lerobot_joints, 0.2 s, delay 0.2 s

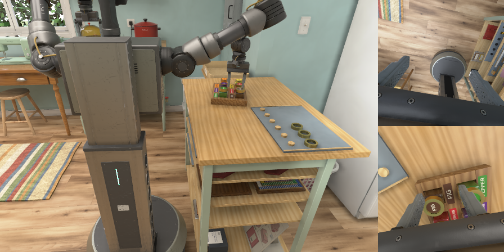R joints 7 120 -18 124 -65 19 134, 304 -555 965, 0 1 -100, 21 98 1, 64. L joints 145 16 -133 83 -77 54 142, 535 235 1182, 0 0 -100, 0 -100 0, 110. Torso joints 663. Base. Camera -893 -234 1390, 87 -5 -49, -6 -100 1
{"right_j1.pos": 6.6, "right_j2.pos": 119.6, "right_j3.pos": -17.5, "right_j4.pos": 124.1, "right_j5.pos": -64.7, "right_j6.pos": 18.9, "right_j7.pos": 134.3, "right_grip.pos": 58, "left_j1.pos": 145.0, "left_j2.pos": 15.6, "left_j3.pos": -133.2, "left_j4.pos": 82.6, "left_j5.pos": -77.2, "left_j6.pos": 54.3, "left_j7.pos": 142.3, "left_grip.pos": 100, "t1.pos": 663.5, "forward.pos": 0.0, "left.pos": 0.0, "turn_left.pos": 0.0}

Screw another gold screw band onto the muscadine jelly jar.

{"right_j1.pos": 25.5, "right_j2.pos": 124.0, "right_j3.pos": -46.9, "right_j4.pos": 120.3, "right_j5.pos": -60.2, "right_j6.pos": 17.8, "right_j7.pos": 99.3, "right_grip.pos": 58, "left_j1.pos": 145.0, "left_j2.pos": 15.5, "left_j3.pos": -133.1, "left_j4.pos": 82.7, "left_j5.pos": -77.2, "left_j6.pos": 54.3, "left_j7.pos": 142.5, "left_grip.pos": 100, "t1.pos": 663.2, "forward.pos": 0.0, "left.pos": 0.1, "turn_left.pos": 0.0}
